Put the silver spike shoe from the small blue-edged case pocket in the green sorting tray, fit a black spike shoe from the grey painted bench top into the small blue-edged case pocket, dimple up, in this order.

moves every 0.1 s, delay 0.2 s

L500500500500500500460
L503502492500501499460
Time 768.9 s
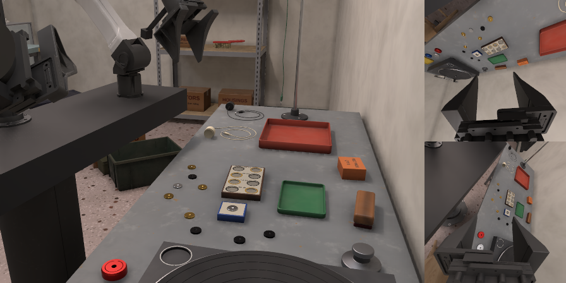C520 R448531384530564570591459498075 L489537479544576452564511576075

L506504480500502498465
L512509464500503497500
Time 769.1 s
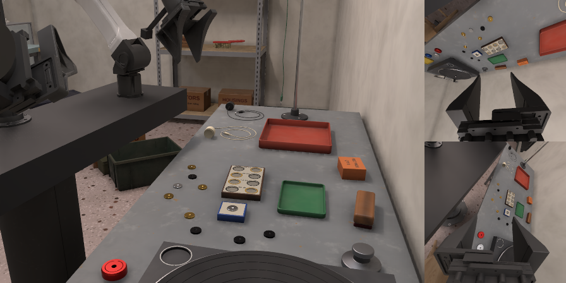C520 R448531384530564570591459498075 L490537478544576452565511576042

L515514450500505497500
L517520438499506496500
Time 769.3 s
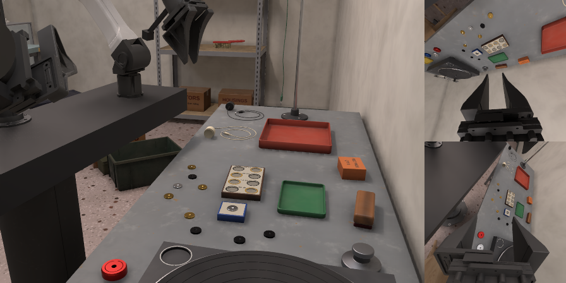C520 R448531384530564570591459498075 L491538473545575451566510575029

L518524432499507495500
L519528431499508494500
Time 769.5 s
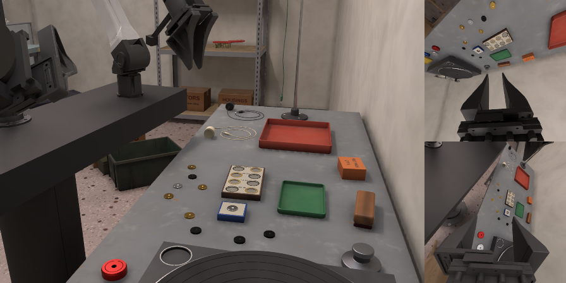C520 R448531384530564570591459498075 L495541463545574449569508572029

L520533433498508494500
L520539436498508494500
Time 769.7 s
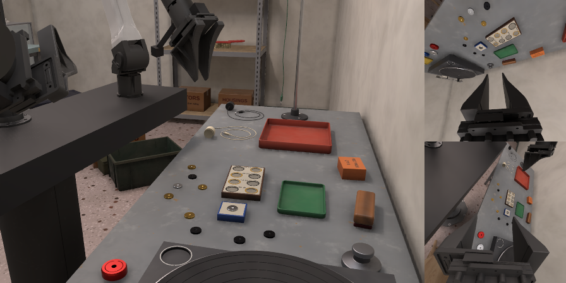C520 R448531384530564570591459498075 L498545451545572447572506569029

L519544440498508495500
L518549445498508495500
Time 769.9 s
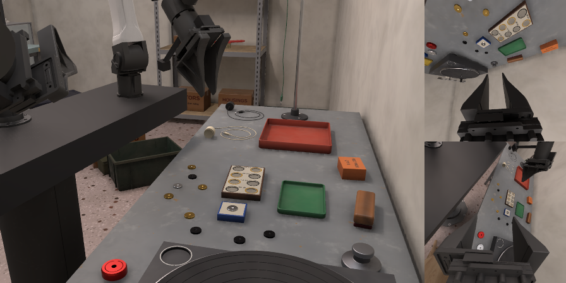C520 R448531384530564570591459498075 L502551440545569444575504566029

L516554450497508495500
L513558458497508495500
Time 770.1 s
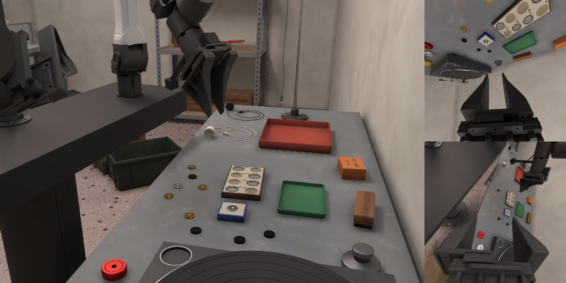C520 R448531384530564570591459498075 L505559430545567440578503562029

L509559465498507496500
L505552475499505497500
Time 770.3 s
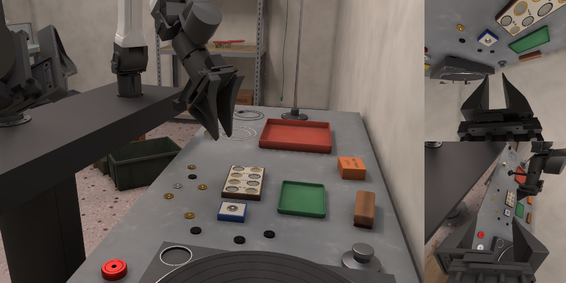C520 R448531384530564570591459498075 L508569422544564437581502558029

L503542484499504498500
L501528491
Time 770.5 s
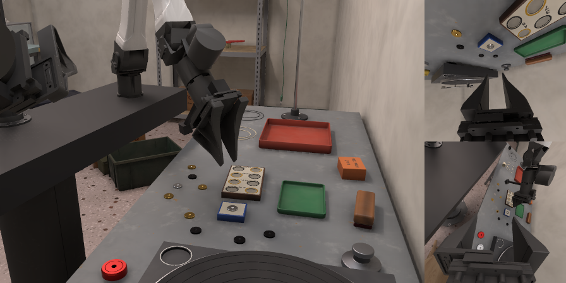C520 R448531384530564570591459498075 L510578417544562435583500556029

hold
hold
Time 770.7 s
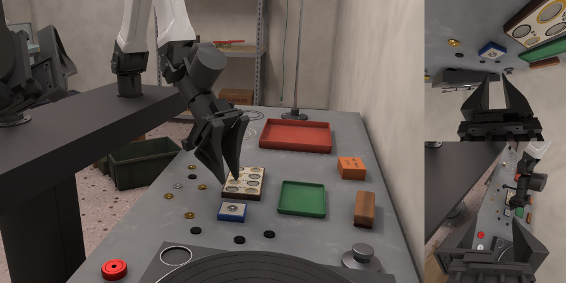C520 R448531384530564570591459498075 L510584416543561434584500554029

hold
L499502498
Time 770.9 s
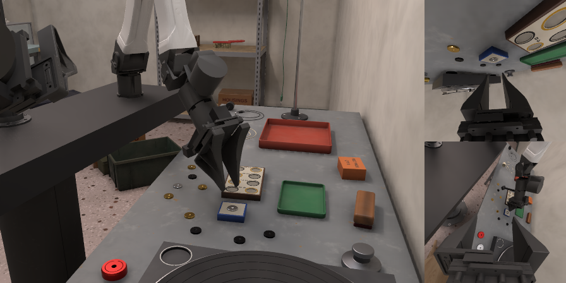C520 R448531384530564570591459498075 L510585415543561434584500554029

hold
hold
hold
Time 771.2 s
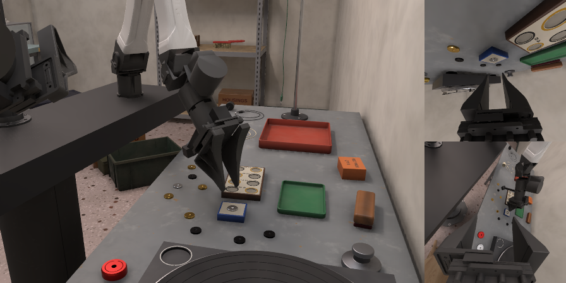C520 R448531384530564570591459498075 L510585415543562434584500554029

L503506498500500502500
L505512498500499503500
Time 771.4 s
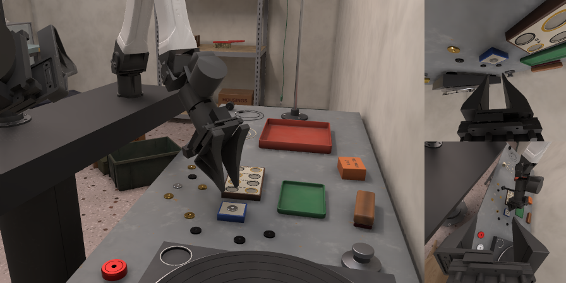C520 R448531384530564570591459498075 L510585415543562434584500554029

L504517496501499503500
L505518496502499503500
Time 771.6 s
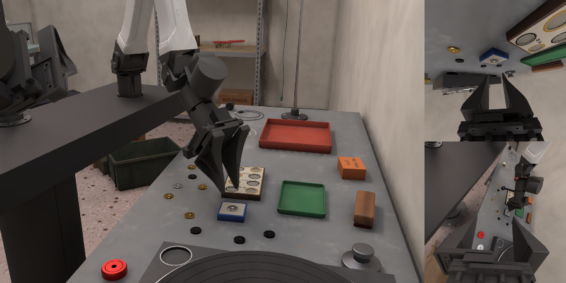C520 R448531384530564570591459498075 L511587415542562434584502555029

L505516496
L504514497
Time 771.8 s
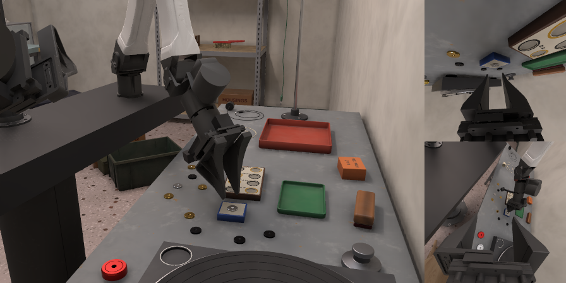C520 R448531384530564570591459498075 L511590414541564435583502555029

L502511499501500501500
L501508500
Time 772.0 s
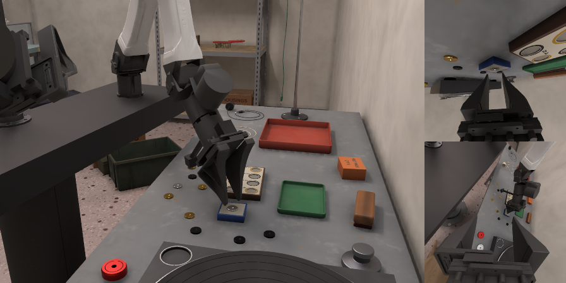C520 R448531384530564570591459498075 L512592414541564435583502555029

L501504499501500501500
L501503500
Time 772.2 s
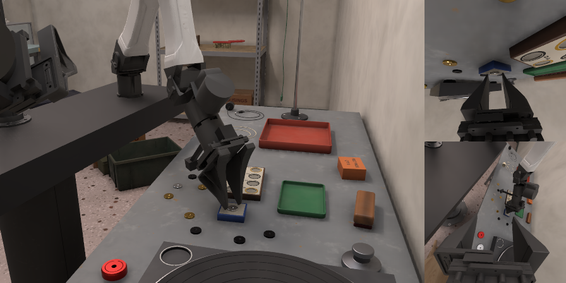C520 R448531384530564570591459498075 L512593414541565436583502555029

hold
hold
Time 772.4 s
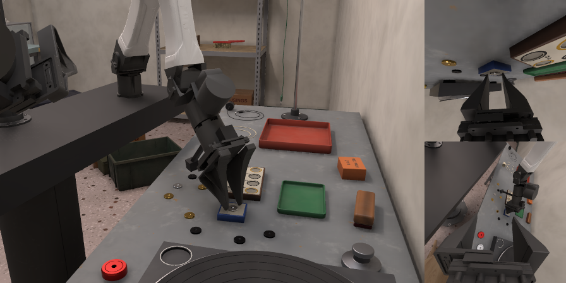C520 R448531384530564570591459498075 L512593413541565436583502555029

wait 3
L500504501501500501488
hold
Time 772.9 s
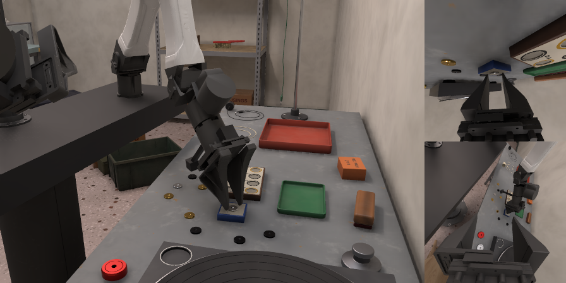C520 R448531384530564570591459498075 L512593413541565436583502555029

hold
hold
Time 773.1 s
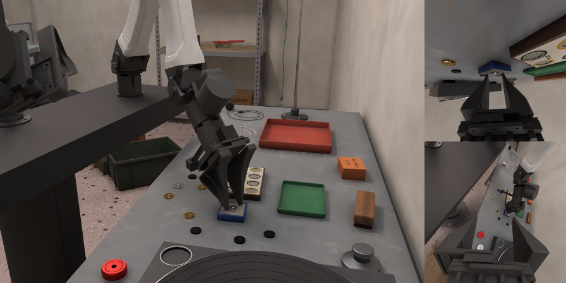C520 R448531384530564570591459498075 L512593413541565436583502555019

hold
L499503502501500501497
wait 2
L500497503
L503489503501499501500
L512480504501497500500
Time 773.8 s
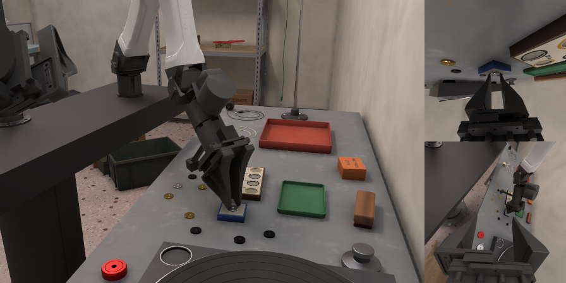C520 R448531384530564570591459498075 L512593413541565436583503555019

L524475504500495500500
L540476506499492499500
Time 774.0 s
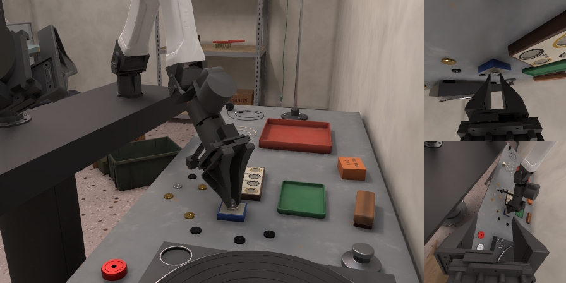C520 R448531384530564570591459498075 L513591415541566437583502556019

L552483509499491499500
L559490513499491499500
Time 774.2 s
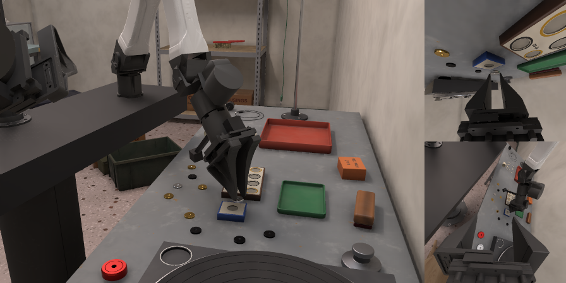C520 R448531384530564570591459498075 L519588416543566439580502560019

L560498514499491500500
L552509514500491500500
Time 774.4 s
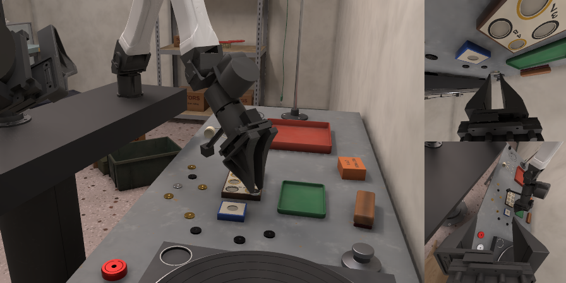C520 R448531384530564570591459498075 L529585418547566441577502564019

L539519512501493501500
L524523509501495501500
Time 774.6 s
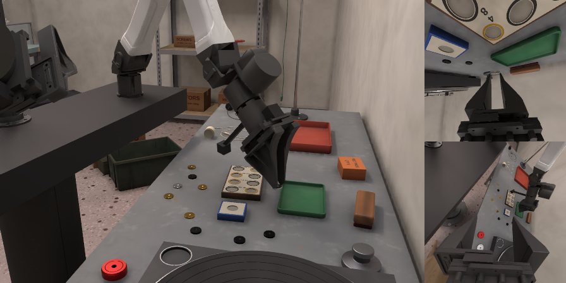C520 R448531384530564570591459498075 L539585420551565443573502568019

L514521507
L508514504
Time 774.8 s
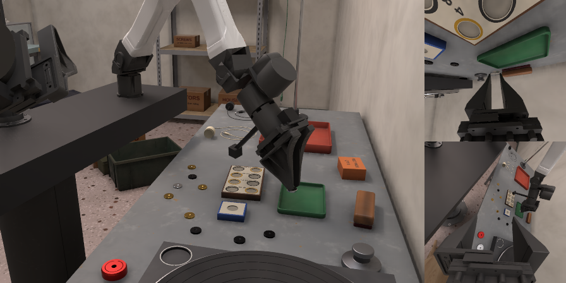C520 R448531384530564570591459498075 L543589422552566445571502571019

hold
hold
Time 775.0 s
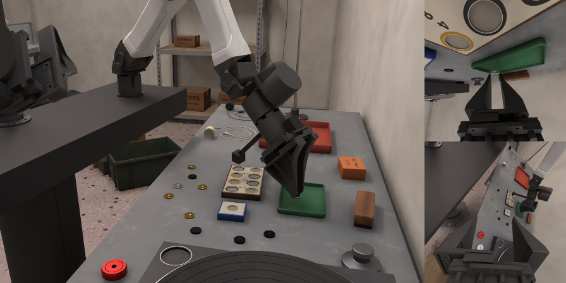C520 R448531384530564570591459498075 L545593423552566446570502571019

hold
hold
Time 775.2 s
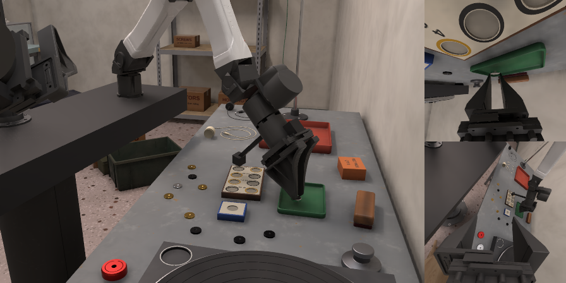C520 R448531384530564570591459498075 L545593423552566446570502571019

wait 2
L502503500500500500500
L502507501
L502508501501501500500
L503506500
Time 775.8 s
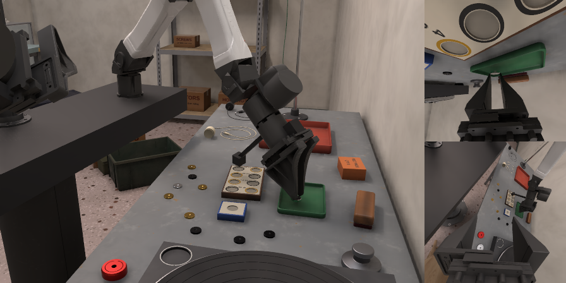C520 R448531384530564570591459498075 L545594423552567447570502571019

L503503499500500500500
hold
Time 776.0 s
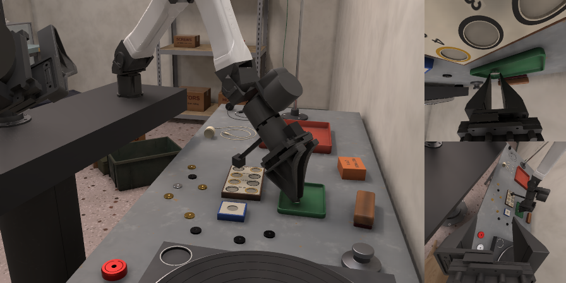C520 R448531384530564570591459498075 L545595423551567447570502571019

hold
hold
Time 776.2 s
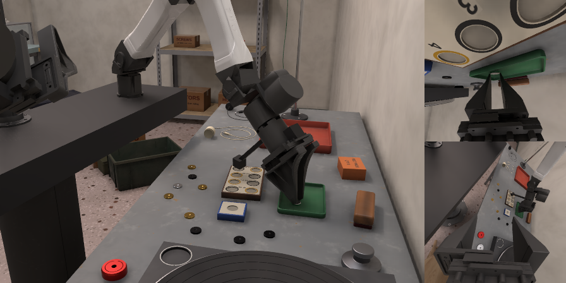C520 R448531384530564570591459498075 L545595423552567447570502571019

L501502500500500500510
hold
hold
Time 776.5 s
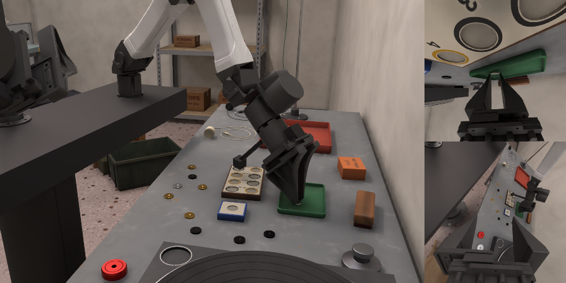C520 R448531384530564570591459498075 L545595423552567447570502571019

hold
L500497500
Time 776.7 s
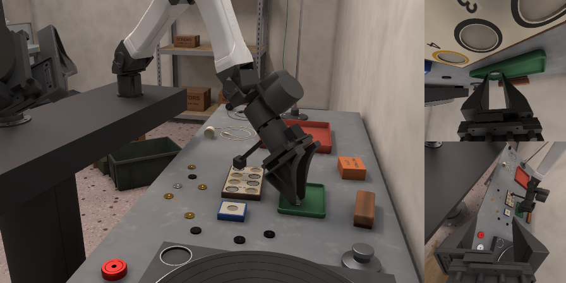C520 R448531384530564570591459498075 L545596423552567447570502571029

L499490499
L494482497499501500500
L486474493499504500500
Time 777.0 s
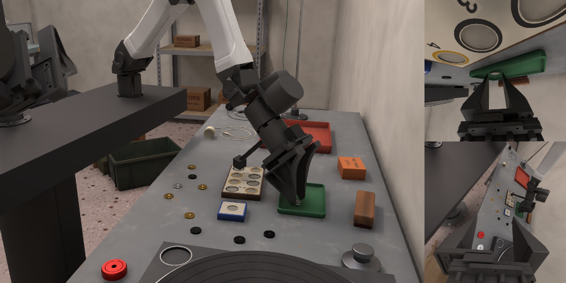C520 R448531384530564570591459498075 L544595423551567447571502571029

L472474486499508499500
L458480479498512499500
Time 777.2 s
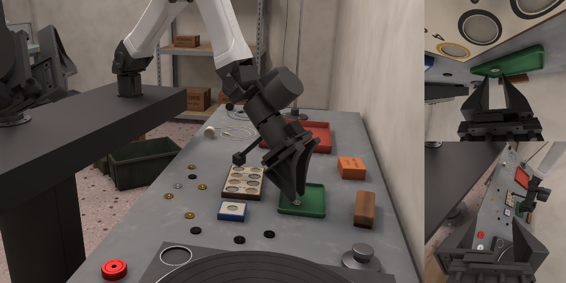C520 R448531384530564570591459498075 L543591422551567446571502570029

L447489476498514499500
L444495476499514499500
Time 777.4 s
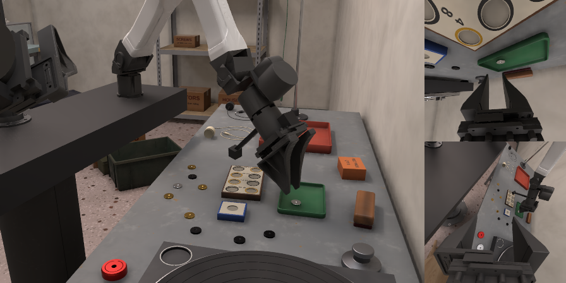C520 R448531384530564570591459498075 L537587418548566442576502565029

L443498476499514499500
L443498476498515498500
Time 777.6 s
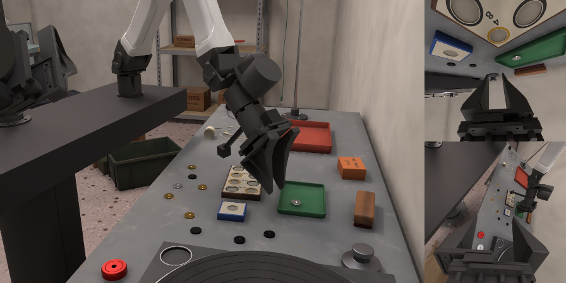C520 R448531384530564570591459498075 L527586414543566438581503559029

L443498476497515498500
L444499475497515498500
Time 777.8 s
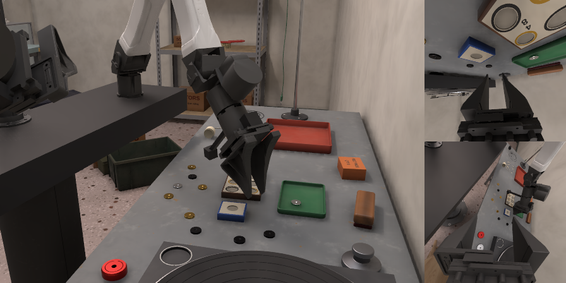C520 R448531384530564570591459498075 L517587410538565434586503552029

L450504477498514498500
L459509481498511499500
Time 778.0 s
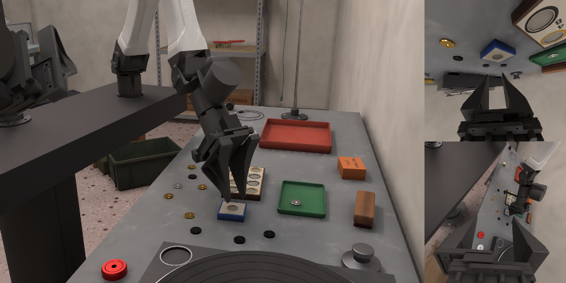C520 R448531384530564570591459498075 L507587406532564430590503544029

L470514486499507499500
L479517491
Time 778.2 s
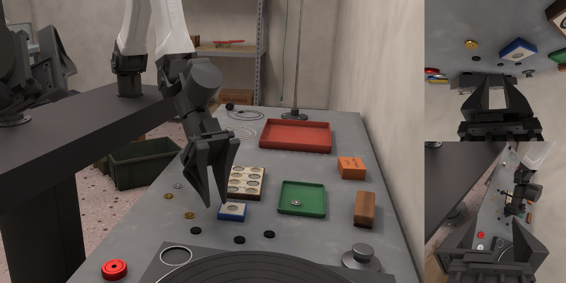C520 R448531384530564570591459498075 L500587402528562427593502538029

L487515496
hold
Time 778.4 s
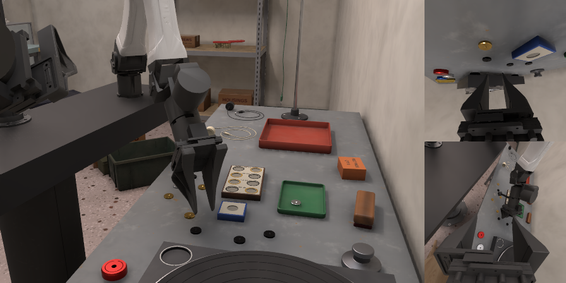C520 R448531384530564570591459498075 L496590400527562426594502535029

L497505499
hold
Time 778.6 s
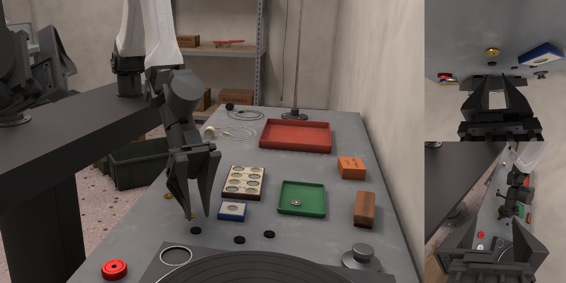C520 R448531384530564570591459498075 L495592400526562426594502535029

hold
L499501499
hold
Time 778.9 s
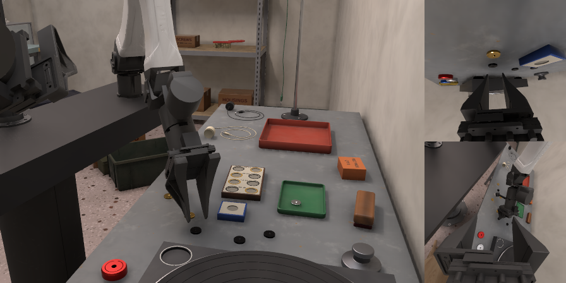C520 R448531384530564570591459498075 L495592400526562426594502535029

hold
L499505498
L499509497501501501500
L499511497
L498510496501501501500
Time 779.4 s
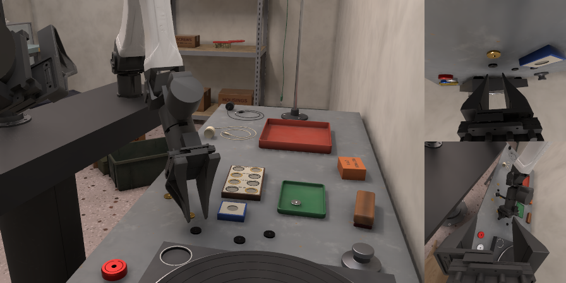C520 R448531384530564570591459498075 L495593400526563426594502535029

L499508498
L499506499501500500500
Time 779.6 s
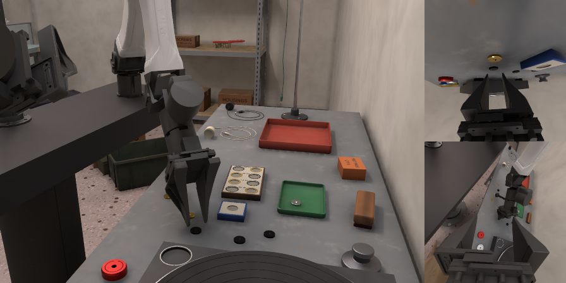C520 R448531384530564570591459498075 L494595399525563427594502534029

L499504499
hold
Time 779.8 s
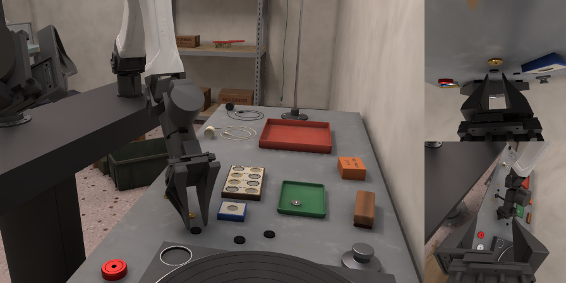C520 R448531384530564570591459498075 L494596399525564427594502534029

hold
hold
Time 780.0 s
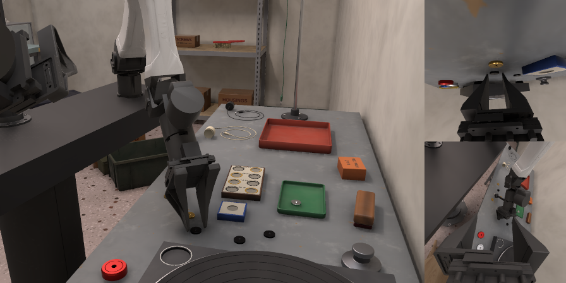C520 R448531384530564570591459498075 L494596399525564427594502534029

hold
hold
L499502499500500500488
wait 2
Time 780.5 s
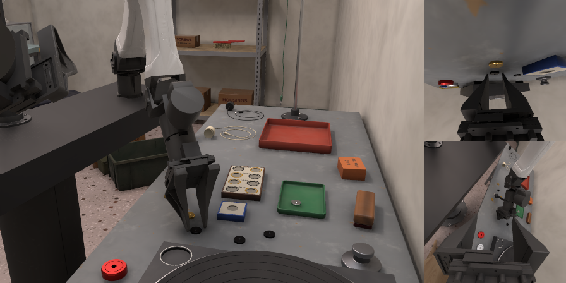C520 R448531384530564570591459498075 L494596399525564427594502534027

hold
hold
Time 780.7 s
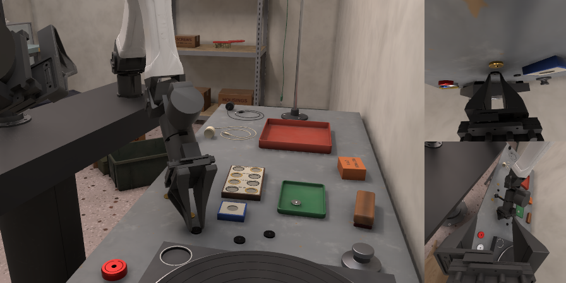C520 R448531384530564570591459498075 L494596399525564427594502534019

L499501499500500500497
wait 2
L500494500501500500500
L501486501502499501500
L506475506504496502500
L514468511506493503500
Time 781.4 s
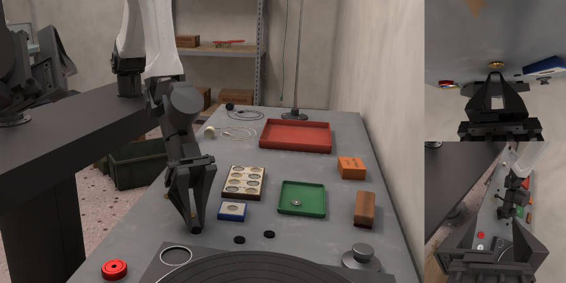C520 R448531384530564570591459498075 L495596400525565428594502534019

L529473520508491504500
L540485529509489505500
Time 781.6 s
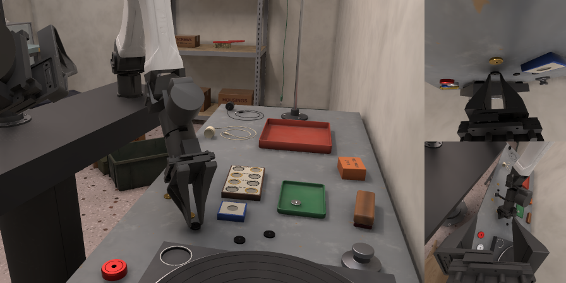C520 R448531384530564570591459498075 L495592401525568431593502536019

L541499531509489505500
L533507527508490505500
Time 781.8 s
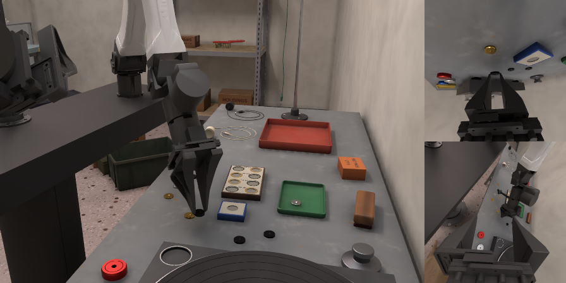C520 R448531384530564570591459498075 L500588405527572436591503541019

L522509517505494503500
L513511509
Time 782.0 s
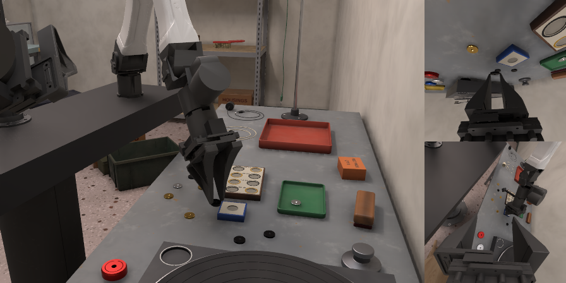C520 R448531384530564570591459498075 L507589411529576442588503548019

L506509505
hold
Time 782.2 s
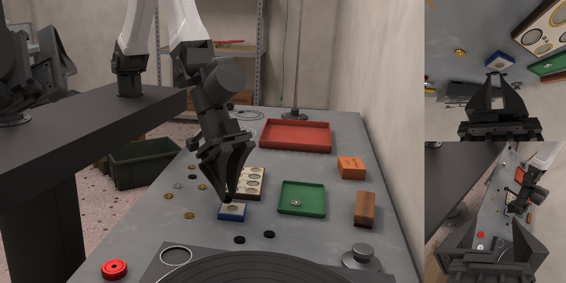C520 R448531384530564570591459498075 L511590413530578445586503551019

hold
L502501499
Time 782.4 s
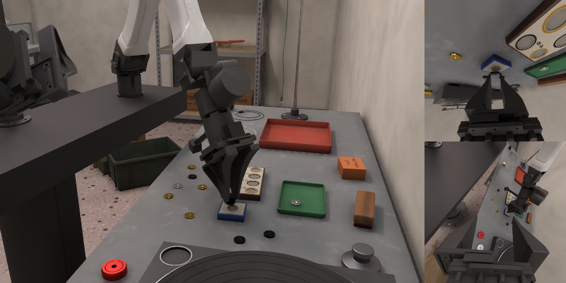C520 R448531384530564570591459498075 L511592414529579446586503551019

hold
hold
hold
